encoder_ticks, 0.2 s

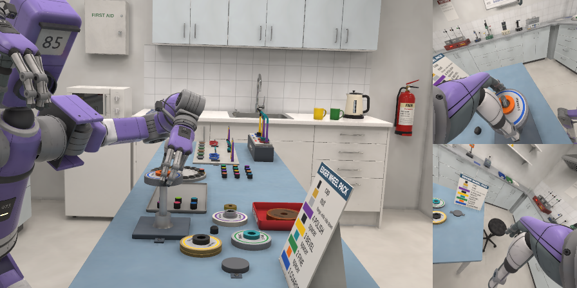R joints 38 132 45 114 -56 80 -132, 370 -198 364, 0 0 -100, 100 0 0, 96, tips 15 -12 123, 21 106 124, 4 106 125, -13 107 122. L joints 93 83 -39 121 122 -75 -4, 377 223 150, -25 -23 -94, -65 76 -2, 94, tips 15 6 125, 24 -102 125, 6 -102 126, -10 -42 56. Torso joints 347. Base. Camera 1038 -720 427, -47 87 -17, 88 48 3
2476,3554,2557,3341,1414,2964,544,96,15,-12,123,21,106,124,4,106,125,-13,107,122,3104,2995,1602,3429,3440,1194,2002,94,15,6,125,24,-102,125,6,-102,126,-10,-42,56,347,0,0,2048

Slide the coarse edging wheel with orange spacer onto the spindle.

2476,3554,2557,3342,1414,2964,544,96,15,-12,123,21,106,124,4,106,125,-13,107,122,3058,3021,1582,3448,3430,1249,1966,79,17,-27,127,22,-81,128,7,-87,127,-11,-43,56,347,0,0,2048
